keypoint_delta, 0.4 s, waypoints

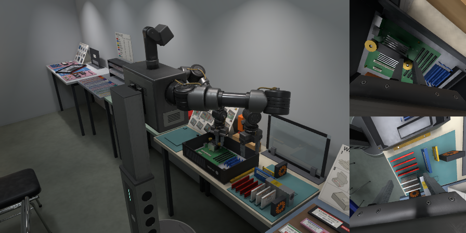R 333 822 1291, 0 100 0, 90 0 44, 80. L 226 971 1648, 0 100 0, 79 0 -62, 23. Base. Camera 1054, -3 42 91, 100 7 0

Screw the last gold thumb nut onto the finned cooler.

R500500500 L500498499518500540483500461 B500500500
